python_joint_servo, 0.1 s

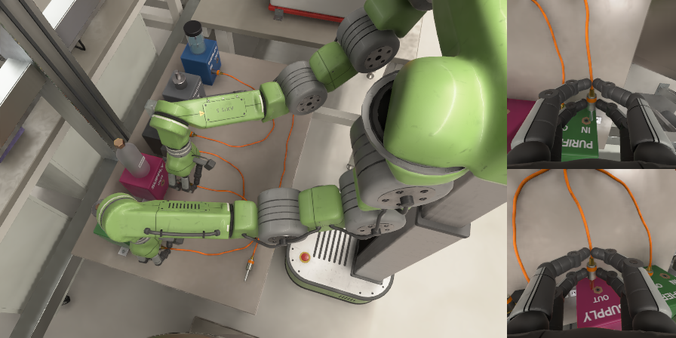R joints -36 29 15 60 148 120 89, 512 159 75, 0 19 -98, 5 98 19, 0, tips 18 -9 145, 18 7 144, -18 13 146, -18 -13 146. L joints 18 -1 54 51 132 131 30, 515 344 75, 0 0 -100, -10 99 0, 0, tips 19 8 145, 18 -8 144, -18 -13 146, -18 14 146. Torso joints 785. Base. Camera 181 453 962, 18 -39 -90, -95 -30 -6
right.servo_j([-0.622, 0.501, 0.260, 1.046, 2.585, 2.091, 1.554])
right.gripper.move(0.000)
right.move_thumb(0.018, -0.009, 0.145)
right.move_index(0.018, 0.007, 0.144)
right.move_middle(-0.018, 0.013, 0.146)
right.move_ring(-0.018, -0.013, 0.146)
left.servo_j([0.323, -0.025, 0.943, 0.896, 2.307, 2.287, 0.518])
left.gripper.move(0.000)
left.move_thumb(0.019, 0.008, 0.145)
left.move_index(0.018, -0.008, 0.144)
left.move_middle(-0.018, -0.013, 0.146)
left.move_ring(-0.018, 0.014, 0.146)
torso.move(0.785)
base.move(0.000, 0.000, 0.000)

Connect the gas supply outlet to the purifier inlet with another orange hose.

right.servo_j([-0.626, 0.544, 0.211, 1.001, 2.656, 1.989, 1.568])
right.move_thumb(0.018, -0.001, 0.141)
right.move_index(0.018, -0.006, 0.138)
right.move_middle(-0.018, -0.006, 0.137)
right.move_ring(-0.018, 0.007, 0.137)
left.servo_j([0.320, -0.009, 0.909, 0.886, 2.344, 2.234, 0.466])
left.move_thumb(0.019, -0.001, 0.140)
left.move_index(0.018, 0.006, 0.138)
left.move_middle(-0.018, 0.007, 0.137)
left.move_ring(-0.018, -0.006, 0.137)
